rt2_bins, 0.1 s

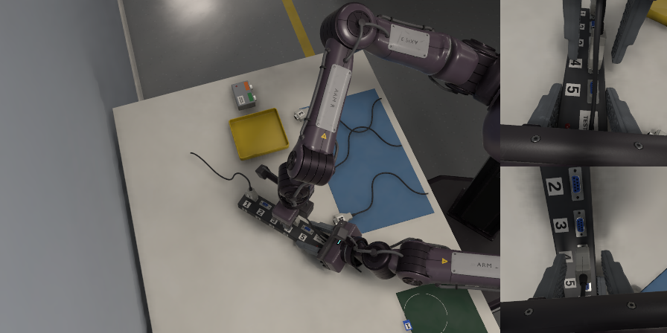R 507 -389 50, 0 -1 -100, -100 -7 0, 40. L 514 -338 22, 6 -86 -51, -100 -7 0, 50. Camera 900 -115 1236, -33 -33 -88, -61 79 -7

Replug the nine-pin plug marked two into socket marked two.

0 128 128 128 128 128 128 254 128 128 128 128 128 128 163
